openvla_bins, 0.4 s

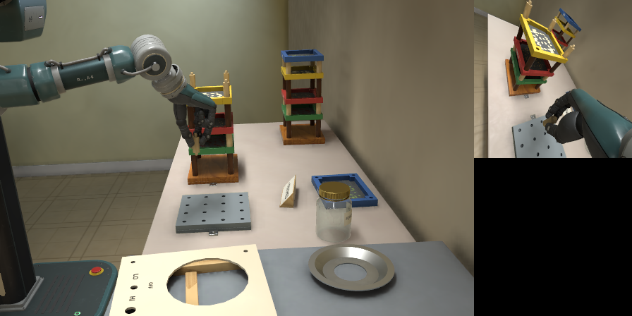R -95 -41 1050, 4 94 33, 70 -26 66, 6, tips 15 36 124, 24 57 126, 5 59 125, -10 41 57, -22 41 52. Base. Camera 469, -4 -94 -33

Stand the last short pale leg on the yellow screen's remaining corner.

117 68 167 128 128 128 0 128 130 127 128 127 127 128 128 127 127 130 127 128 128 128 128 128 128
